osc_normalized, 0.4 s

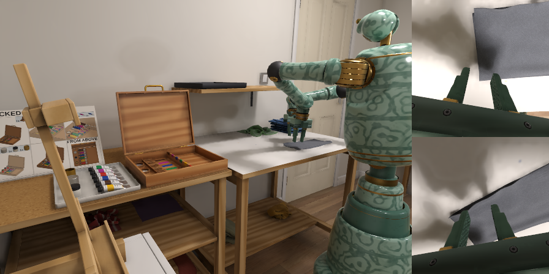R 502 9 62, -10 6 -99, -29 -96 -3, 36. L 399 88 57, 7 3 -100, -31 -95 -5, 36. Base. Camera -499 1245 397, 83 -51 -23, -52 -85 0

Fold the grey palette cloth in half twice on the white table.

[-0.010, 0.254, -0.005, -0.003, -0.062, 0.368, 0.35, -0.121, 0.012, 0.018, -0.013, -0.025, 0.412, 0.35, 0.000, 0.000, 0.000]
